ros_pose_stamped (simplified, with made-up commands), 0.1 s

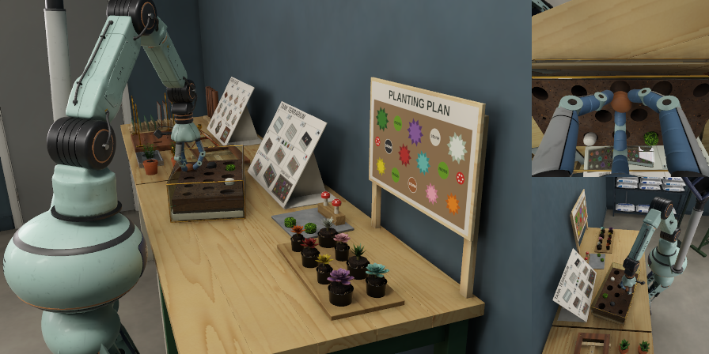R 292 397 117, 0 0 -100, 71 70 0, 25, tips 0 -20 146, 18 10 146, -18 10 146. Base. Camera 60 -1293 626, 27 91 -32, 95 -30 -4
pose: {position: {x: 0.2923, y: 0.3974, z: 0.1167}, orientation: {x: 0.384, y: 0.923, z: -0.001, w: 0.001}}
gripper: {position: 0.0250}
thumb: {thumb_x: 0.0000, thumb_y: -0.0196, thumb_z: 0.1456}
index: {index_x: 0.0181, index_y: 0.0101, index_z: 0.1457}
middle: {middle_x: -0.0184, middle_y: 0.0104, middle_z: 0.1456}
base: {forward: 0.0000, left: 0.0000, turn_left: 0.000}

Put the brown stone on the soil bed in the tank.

pose: {position: {x: 0.2925, y: 0.3976, z: 0.1169}, orientation: {x: 0.384, y: 0.923, z: 0.002, w: 0.001}}
gripper: {position: 0.0104}
thumb: {thumb_x: 0.0000, thumb_y: -0.0127, thumb_z: 0.1425}
index: {index_x: 0.0087, index_y: 0.0056, index_z: 0.1416}
middle: {middle_x: -0.0091, middle_y: 0.0057, middle_z: 0.1416}
base: {forward: -0.0001, left: 0.0000, turn_left: 0.000}
